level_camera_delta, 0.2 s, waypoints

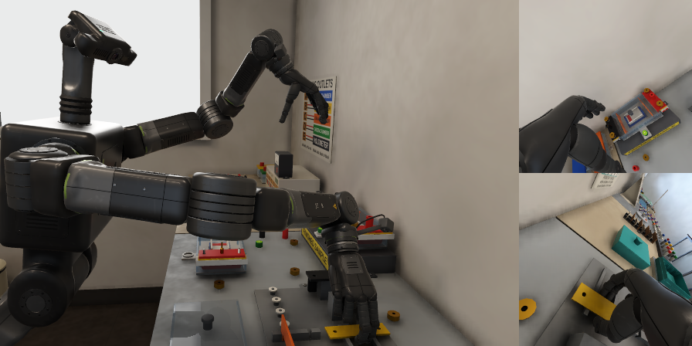R 194 418 652, 1 100 0, 14 0 -99, 35, tips 15 23 124, 24 74 125, 7 74 125, -10 41 63, -21 39 57. L 123 56 1073, 0 100 0, -99 0 -13, 96, tips 15 12 123, 21 -106 124, 4 -106 125, -13 -107 122, -28 -104 102. Base. Camera 442, 0 19 98, 100 -3 0

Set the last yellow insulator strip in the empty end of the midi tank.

R500500500500500500497t500503501i500495500m499495500r500500503l500500502 L500500500500500500500 B500500500
